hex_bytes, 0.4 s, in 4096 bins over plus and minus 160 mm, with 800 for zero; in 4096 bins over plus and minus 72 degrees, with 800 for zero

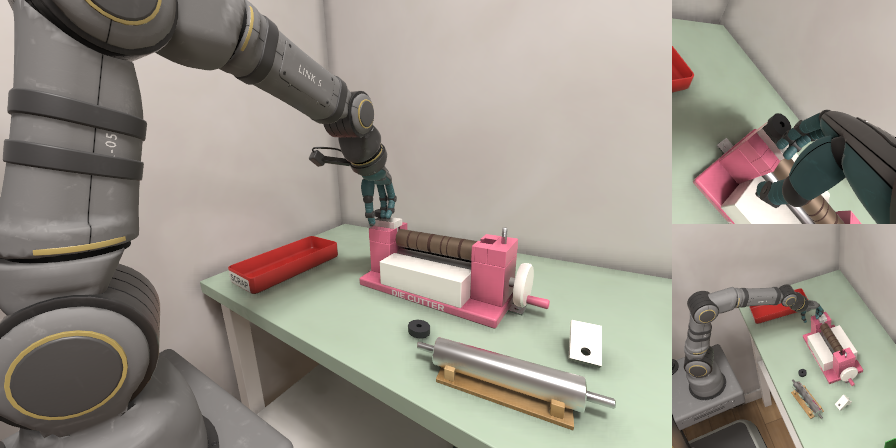R 71 163 594, -1 100 0, 58 0 81, 40, tips 13 12 104, 18 67 106, 4 62 104. Base. Camera 313, -2 28 96, 100 8 0

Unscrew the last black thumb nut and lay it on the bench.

9209748018008008007B48008008008008008007FD81F8088017FC7FF
